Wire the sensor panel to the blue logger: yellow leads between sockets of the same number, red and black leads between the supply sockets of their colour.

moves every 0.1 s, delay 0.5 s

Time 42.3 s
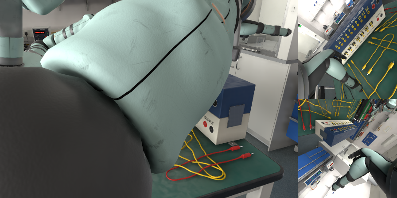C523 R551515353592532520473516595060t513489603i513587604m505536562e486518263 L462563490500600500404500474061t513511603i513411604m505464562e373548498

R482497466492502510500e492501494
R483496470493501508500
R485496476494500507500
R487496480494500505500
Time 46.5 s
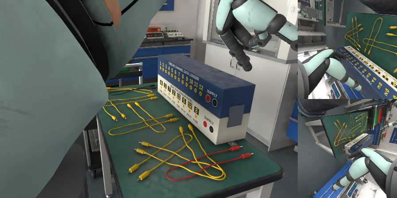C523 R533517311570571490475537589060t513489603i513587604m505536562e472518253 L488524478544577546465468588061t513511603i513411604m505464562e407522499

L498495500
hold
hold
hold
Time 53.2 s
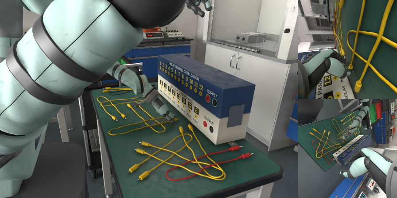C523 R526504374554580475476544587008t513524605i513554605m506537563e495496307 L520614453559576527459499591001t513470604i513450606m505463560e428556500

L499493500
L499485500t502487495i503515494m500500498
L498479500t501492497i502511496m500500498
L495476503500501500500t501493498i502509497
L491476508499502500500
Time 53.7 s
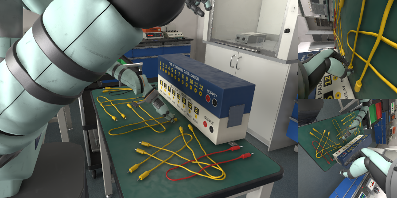C523 R526504374554580475476544587008t513525605i513554605m506537563e495496307 L520614453559576527459499591001t513470604i513450606m505463556e428556500

L485479516498502499500
L481483524498503499500i501508498
L482487528497504499500t501489497i501509497
L487491529497503499500t501488496i501511496
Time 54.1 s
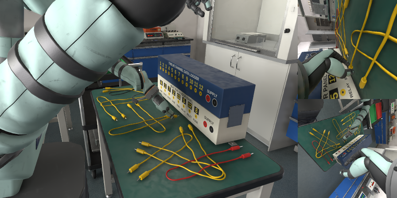C523 R526504374554580475476544587008t513525605i513554605m506537563e495496307 L520609454558576528459498591001t513471604i514451606m505463554e427552500

L496498524498502499500t501490497i501510496m500499499
L503504517498502499500t501492497i501508497m500499500
L509507511t501492498
L511509506
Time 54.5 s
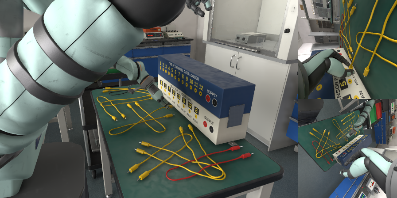C523 R526504374554580475476544587008t513524605i513554605m506537563e495496307 L514600461560577524462501593002t513471605i514450606m506463553e418542502

L508507502
L505503500
hold
L500499499
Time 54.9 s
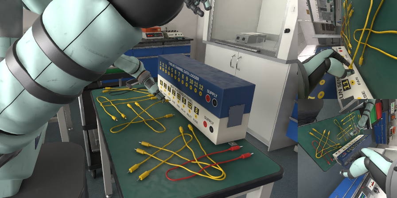C523 R526504374554580475476544587008t513524605i513554605m506537563e495496307 L512599472562577518466505594002t512471604i513450605m506462553e412541503

L499499499
hold
hold
L502498500
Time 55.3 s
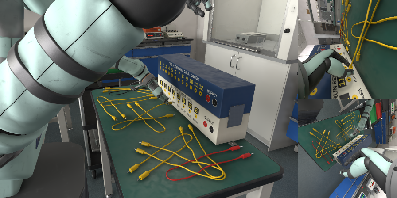C523 R526504374554580475476544587008t513524605i513554605m506537563e495496307 L517603474562577518466505594002t512471605i514450605m506462553e416546503

L504498501501500499500
L507498502
L508498502501499499500
L508498502
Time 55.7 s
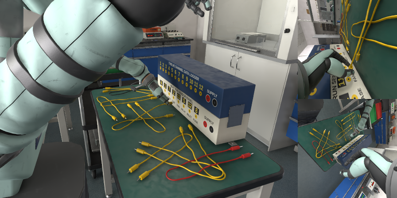C523 R526504374554580475476544587008t513524605i513554605m506537563e495496307 L517603474562577518466505594002t512471605i514450605m506462553e416546503

L506498502500500499500
L504498501t503492498
L503498500
hold
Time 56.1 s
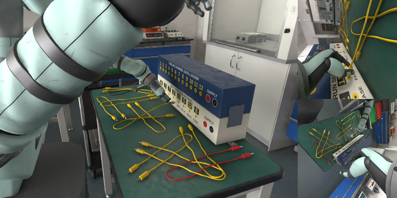C523 R526504374554580475476544587008t513525605i513554605m506537563e495496307 L519603475562576519466505594002t512471605i514450605m506462553e417547503

Lt500491497
Lt500489496i501509497
Lt500490497
Lt500488496i501511496
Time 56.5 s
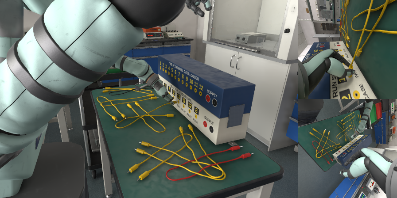C523 R526504374554580475476544587008t513525605i513554605m506537563e495496307 L522603476563575519466505594002t514471605i514450605m506462553e419548502

L501498500t501487496i502513496
L502498500t501485495i502514495
L503498500t501484494i503516494
L503498500t501483494i503517494m500500499
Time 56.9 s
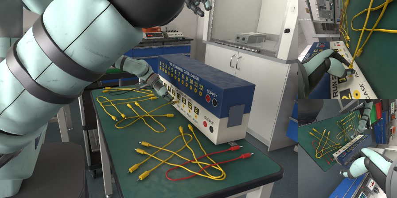C523 R526504374554580475476544587008t513525605i513554605m506537563e495496307 L522603476563575519466505594002t514471605i514450605m506462553e420549502

Le505499499
L501499500i502517493
hold
hold
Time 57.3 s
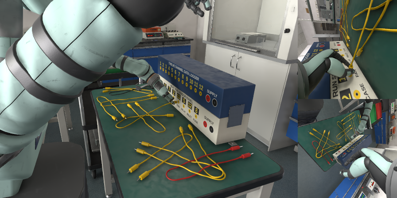C523 R526504374554580475476544587008t513525605i513554605m506537563e495496307 L523603476563575519466505594001t514470605i513450606m506462553e420549502

Lt501485494i503516494
Lt500492498i501508498
Lt500501500i500499500
hold
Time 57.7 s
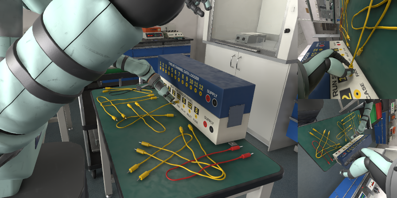C523 R526504374554580475476544587008t513524605i513554605m506537563e495496307 L523603477563575519466505594001t514470605i513450606m506462552e421548502

Lt500502500i500499500
Lt500502500i500499500
Lt500503500i500497500
Lt500503500i499496500
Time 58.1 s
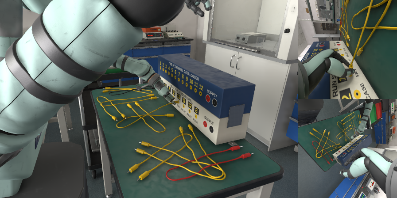C523 R526504374554580475476544587008t513524605i513554605m506537563e495496307 L523603477563575519466505594002t514470605i513450606m506462552e421549502

Li500498500m500500502
Lt499501500m500500503
Li500501499m500501507
Lm500501504
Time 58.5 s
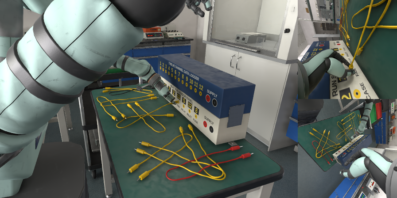C523 R526504374554580475476544587008t513524605i513554605m506537563e495496307 L524603477563575519466505594005t514473605i513448606m506462552e421549502

Lm500502504
L498498498500499500500m500501503
L497498497500497500500
L495499497501495499500
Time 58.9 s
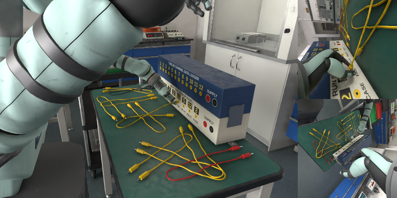C523 R526504374554580475476544587008t513525605i513554605m506537563e495496307 L524603477563575519466505594009t514475605i513445606m506462555e421549502

L494500496501494499500m500500502
L494500495500495500500
L495500496500496500500m500499501
L497500497500497500500
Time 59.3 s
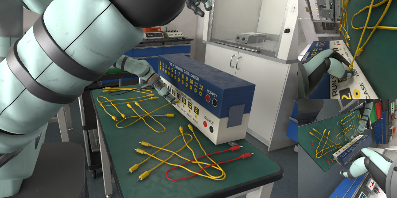C523 R526504374554580475476544587008t513525605i513554605m506537563e495496307 L523603477563575520464505593008t513475605i513446605m506464560e421548502

L498499498
hold
hold
L499498498t500498499
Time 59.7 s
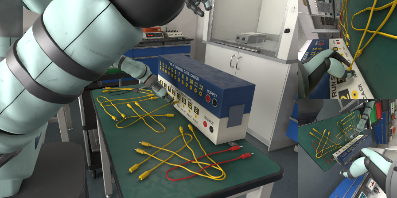C523 R526504374554580475476544587008t513524605i513554605m506537563e495496307 L521604476561575525457505590008t513475605i513446605m506464562e420544502

Lt499494499i500504500
hold
Lt500496500i501504500
Lt500497500i500504500
Lt500497500i500504500
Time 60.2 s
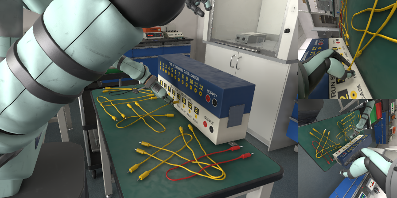C523 R526504374554580475476544587008t513524605i513554605m506537563e495496307 L521604476561575526455505589008t513475605i513446605m506463562e420542502

Lt500497500i500505500
Lt500499499i500502499
Lt501496498i501505497m500500498
Lt501495498i501505498m500500497
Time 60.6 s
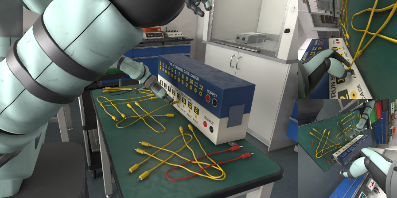C523 R526504374554580475476544587008t513525605i513554605m506537563e495496307 L520604476561575526455505589001t512470604i513449605m506463562e420542502

Lt501494499i501505499
Lt500496499i500503499m500500497
Li500504499
Lm500500497
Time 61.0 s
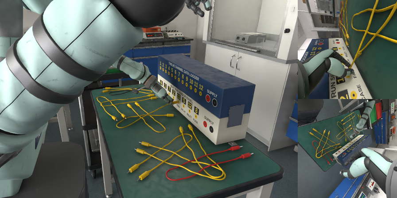C523 R526504374554580475476544587008t513524605i513554605m506537563e495496307 L520604475561575526455505589000t513469604i513452606m506463562e420542502

hold
L500497500500500501500
L501496500499500504500
L503496500498501505500
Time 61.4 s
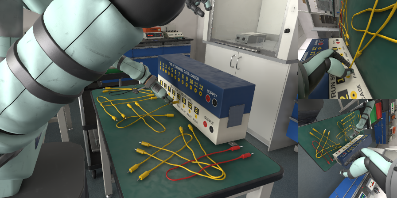C523 R526504374554580475476544587008t513524605i513554605m506537563e495496307 L520604475561575526455505589000t513468604i513453605m506463558e420542502

L505497501t501495498i501505498
L506499502499500501500t501494498i501506498m500500499
L507499502t500492498i501506498m500500498
L508499502t500491498i501507498
L509499503t500489497i501507497m500499498
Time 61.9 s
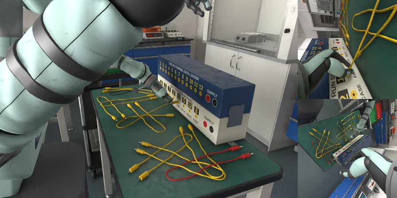C523 R526504374554580475476544587008t513524605i513554605m506537563e495496307 L520604476559577526455505589000t512469604i514453605m506463556e420542502

Li501508497
hold
hold
hold
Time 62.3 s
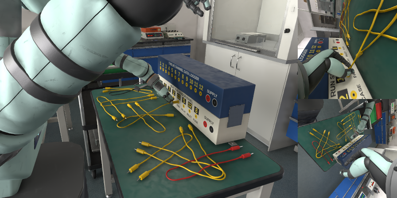C523 R526504374554580475476544587008t513524605i513554605m506537563e495496307 L522604476557579523456505590000t514470604i514455604m506463555e422544502

L502499501
L500499500
L498499499
L496498498501500500500
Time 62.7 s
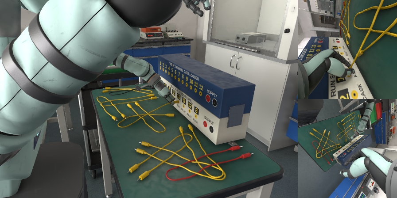C523 R526503374554580475476544587008t513524605i513554605m506537563e495496307 L523604476557579524456505590000t514469604i515455604m506462553e423545502

hold
hold
L498497498
hold
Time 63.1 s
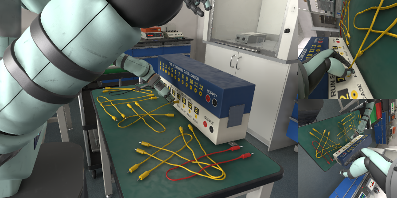C523 R526504374554580475476544587008t513524605i513554605m506537563e495496307 L522604476557579524456505590000t514469604i514455605m506462553e422544502

hold
Lt501494498i500505498m500500501
Lt501502500i500497500m500501506
Lt501507500i499492500m499501508
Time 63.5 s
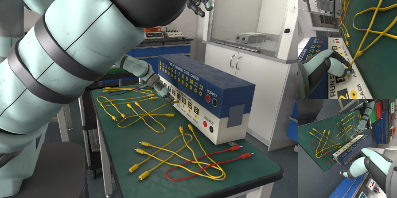C523 R527504374554580475476544587008t513525605i513554605m506537563e495496307 L522604476557579524456504590000t512467604i514454605m506462553e421544502

Lt501508500i499492500m499501504
Lm500500502
Lm500500502
Lt500501500i500500501
L499498499
Li500501500m500500501
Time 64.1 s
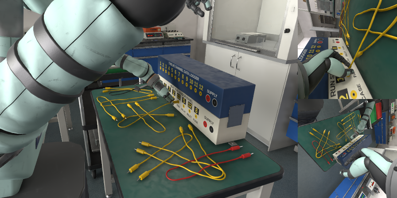C523 R526504374554580475476544587008t513525605i513554605m506537563e495495307 L522604476557579524456504590000t513470604i514451605m506463558e421543502

hold
hold
hold
L498494498
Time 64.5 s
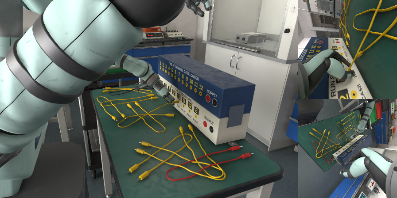C523 R526504374554580475476544587008t513524605i513554605m506537563e495496307 L522604476557579524456504590009t513476604i513445605m505463561e421543502

L496490497
L494484494500499500500
L493480491500496500500
L495478487501493500500e501479498
L498478483501489501500e505481496
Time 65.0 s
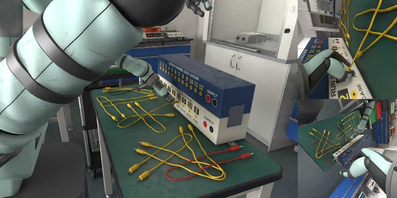C523 R526504374554580475476544587008t513525605i513554605m506537563e495496307 L521604476557579524456504590008t513476604i513446605m505463562e421543502

L502483477501486501500e511492498
L505488473501483500500
L508492471501481500500
L509495469501480500500
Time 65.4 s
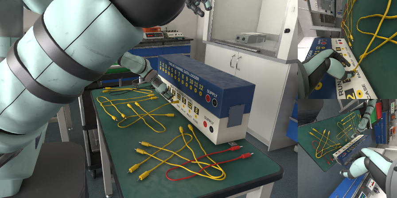C523 R526504374554580475476544587008t513524605i513554605m506537563e495496307 L519598474556579526453504588008t513476604i513446605m505463562e419539502

L509497468501481500500
L508498467501481500500
L508498468501481500500
L508499468501481500500
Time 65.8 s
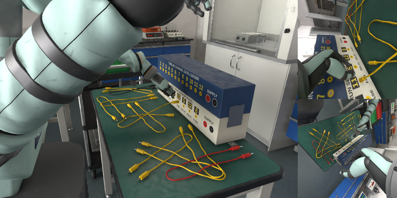C523 R526504374554580475476544587008t513524605i513554605m506537563e495496307 L520591466549579538437502577008t513476604i513446605m505463562e423535500

L507502470502481500500
L507505473502481500500
L506511477501481501500e537506467
L505516481501482501500
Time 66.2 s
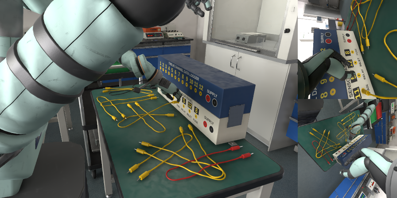C523 R526504374554580475476544587008t513525605i513554605m506537563e495496307 L523590452535578551417501556008t513476604i513446605m505463562e439540495

L504518485502483501500
L503519489501485500500
L501514493500489500500
L500509496500493500500
